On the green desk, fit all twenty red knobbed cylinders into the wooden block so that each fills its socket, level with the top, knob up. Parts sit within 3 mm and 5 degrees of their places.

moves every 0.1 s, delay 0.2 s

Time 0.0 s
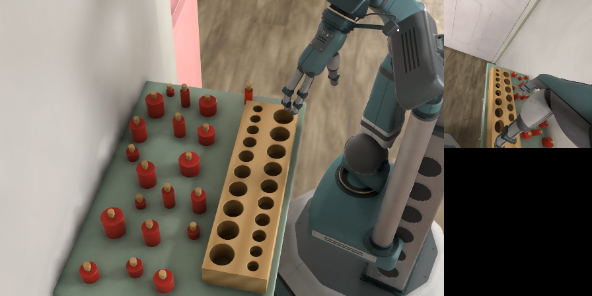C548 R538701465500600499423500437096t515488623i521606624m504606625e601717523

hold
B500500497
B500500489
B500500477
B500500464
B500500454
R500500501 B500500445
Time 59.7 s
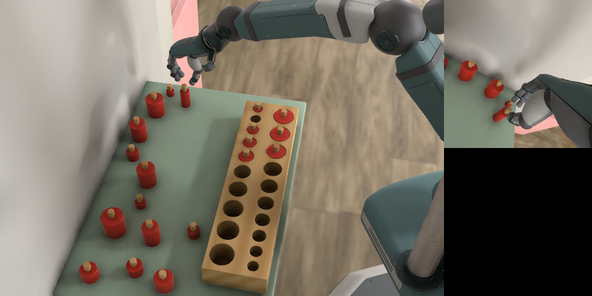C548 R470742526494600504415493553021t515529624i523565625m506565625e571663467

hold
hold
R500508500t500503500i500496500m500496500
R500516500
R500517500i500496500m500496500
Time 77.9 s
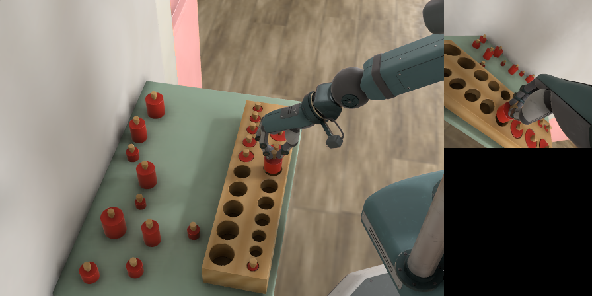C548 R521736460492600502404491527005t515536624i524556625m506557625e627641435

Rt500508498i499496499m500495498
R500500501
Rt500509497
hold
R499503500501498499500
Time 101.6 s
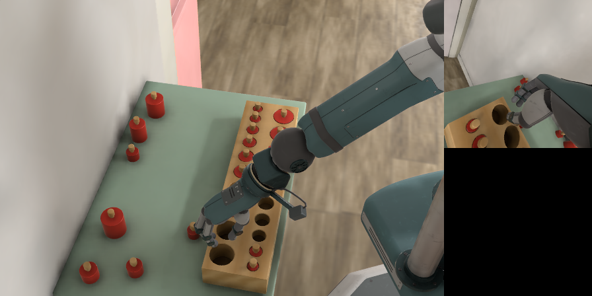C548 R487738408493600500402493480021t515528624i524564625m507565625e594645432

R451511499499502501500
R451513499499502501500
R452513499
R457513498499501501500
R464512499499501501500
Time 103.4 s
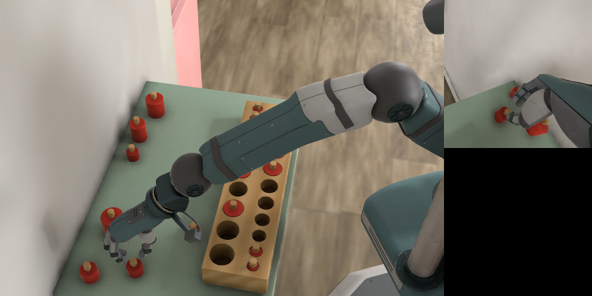C548 R448751407492600499402492485018t515530624i524563626m507563625e560666427

R501505500t500504500i500494500m500495500
Rt500504500i500495500m500494500
Rt500499500i500495500m500500499
Rt500505498i500497498m499498498
Rt501511496i499496498m499496497
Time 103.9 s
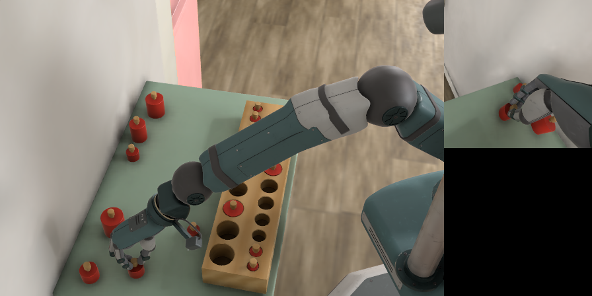C548 R448755407492600499402492485007t515535625i524557626m507557626e559667427

R500499500t501513496i499496498m499495498
R502492501t501510497i499496499m500496499
R506484503499501500500t501508498
R516478507i499495498
R526476512500501500500
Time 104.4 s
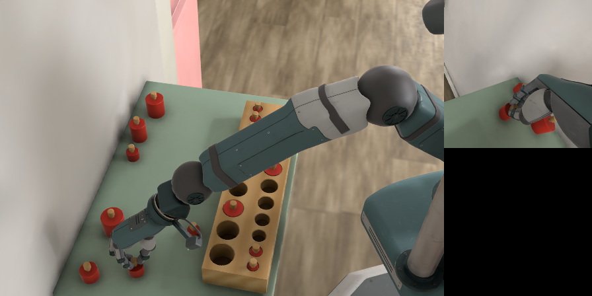C548 R449753407492600499401492485005t515537624i524557626m506557625e561665428

R536475517500502500500
R542477520500503500500t501509497
R545480521500503500500t501511497m500495498
R546483522500503499500t501512496i498494498
R547485523500503499500t502513496m499494497
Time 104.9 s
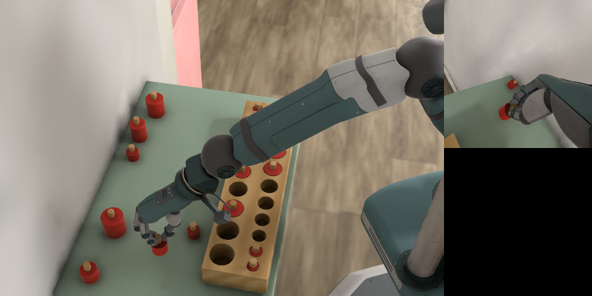C548 R466741415491600499401491489005t515536624i524556625m506557625e580651432

R548487523500503499500m499494497
R548488523500504499500
R548490524500504499500t501512496
R549493524501504500500
R548496523500505500500
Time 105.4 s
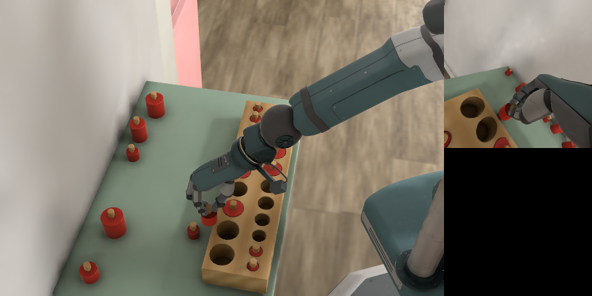C548 R489734425491600499401491495005t515537624i524557625m506556625e600643435

R543502521500505499500
R537509519500504499500
R524513513501503499500
R512514507
R504510504500501499500t501510497i499494498m500496498
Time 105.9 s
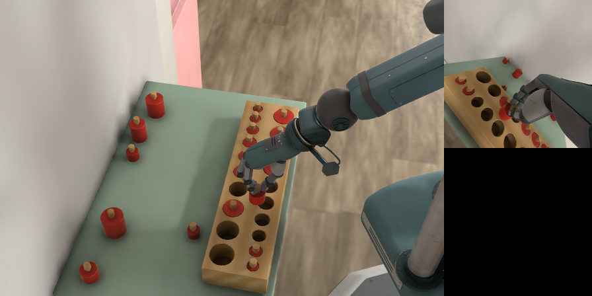C548 R512734435490600500401490503005t515537624i524557625m506556625e623641437

R502506502t501508497i499495498
hold
hold
Rm500497499
hold
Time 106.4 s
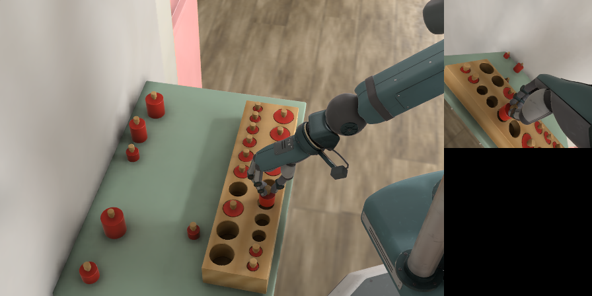C548 R516738437491600500400491505005t515536624i524556625m506556625e624641437

hold
R499503500501499499500
R498506501
R499509501
R500511500
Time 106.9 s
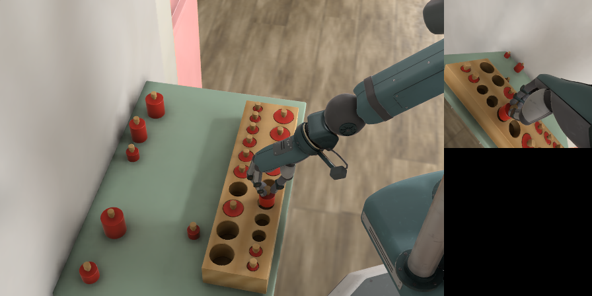C548 R515739438492600501400492504005t515536624i524556625m506557625e622641437

R500512500
R500513500
R500511500
R501508500t500506498i499496499m500497499
R500505500t500502500i500499500m500499500
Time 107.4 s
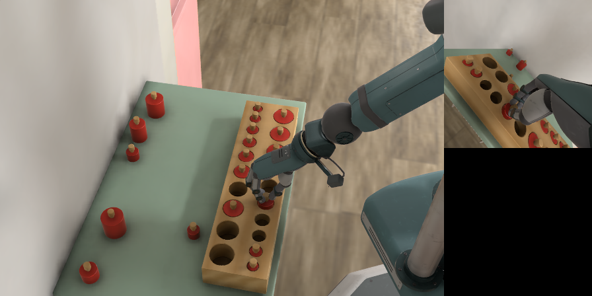C548 R515746438492600501400492504005t515536624i524557625m506557625e618641437

Rt500499500i500501500m500501500
Rt500497500i500503500m500503500
Rt500495500i500505500m500506500
Rt500493500i500508500m500508500
Rt500496500
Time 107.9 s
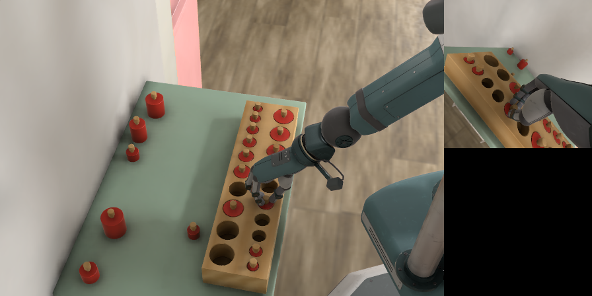C548 R515747438492600501400492504009t515534624i524558625m506558625e617641437

Ri500504500m500503500
R500499500i500501500
R499492500500499500500
R495483499
R483479495500499498500
